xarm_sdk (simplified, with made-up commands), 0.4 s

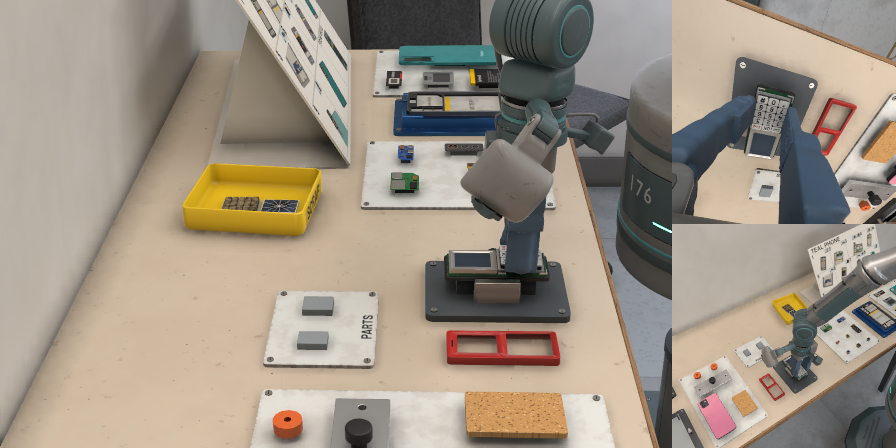R 516 213 53, 7 6 -100, 47 88 9, 35. Camera 1088 1061 652, -35 -81 -48, -91 41 -3
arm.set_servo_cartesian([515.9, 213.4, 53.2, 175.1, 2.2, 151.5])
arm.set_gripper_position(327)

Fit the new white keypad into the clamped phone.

arm.set_servo_cartesian([514.0, 218.6, 50.9, 172.4, 0.4, 151.0])
arm.set_gripper_position(289)
